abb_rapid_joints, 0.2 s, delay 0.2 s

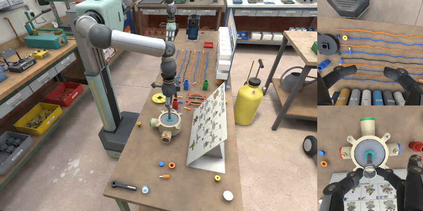R joints 105 52 -121 80 -72 12 28, 575 -424 213, 1 0 -100, 0 100 0, 20, tips 0 -21 145, 23 84 143, 0 17 146, -23 84 143. L joints 126 55 -129 120 -73 13 61, 454 305 285, 0 1 -100, 0 100 1, 47, tips 0 34 129, 23 -103 129, 0 -31 130, -23 -103 129. Torso joints 821. Base. Camera 721 -1158 857, -21 73 -65, 97 23 -5
T_ROB_R: MoveAbsJ [104.9,51.8,-121.2,80.3,-71.7,12.1,28.3], vmax, fine, tool0;
T_ROB_R: g_MoveTo 20.5;
T_ROB_R: Set_thumb [0.0,-20.7,144.5];
T_ROB_R: Set_index [23.0,84.0,143.1];
T_ROB_R: Set_middle [0.0,17.4,146.3];
T_ROB_R: Set_ring [-23.0,83.7,143.3];
T_ROB_L: MoveAbsJ [125.8,54.8,-128.6,120.3,-73.2,12.6,60.9], vmax, fine, tool0;
T_ROB_L: g_MoveTo 47.4;
T_ROB_L: Set_thumb [0.0,33.7,128.9];
T_ROB_L: Set_index [23.0,-102.6,129.1];
T_ROB_L: Set_middle [0.0,-31.5,130.5];
T_ROB_L: Set_ring [-23.0,-102.6,129.1];
Set_torso [820.7];
Set_base [0.0,0.0,0.0];

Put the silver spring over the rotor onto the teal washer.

T_ROB_R: MoveAbsJ [101.6,51.5,-121.2,79.3,-68.9,11.0,28.2], vmax, fine, tool0;
T_ROB_R: g_MoveTo 5.8;
T_ROB_R: Set_thumb [0.0,-8.9,140.3];
T_ROB_R: Set_index [23.0,87.6,140.6];
T_ROB_R: Set_middle [0.0,-1.5,138.8];
T_ROB_R: Set_ring [-23.0,88.5,139.6];
T_ROB_L: g_MoveTo 48.1;
T_ROB_L: Set_thumb [0.0,34.1,128.8];
T_ROB_L: Set_index [23.0,-102.5,129.1];
T_ROB_L: Set_middle [0.0,-31.8,130.6];
T_ROB_L: Set_ring [-23.0,-102.5,129.2];
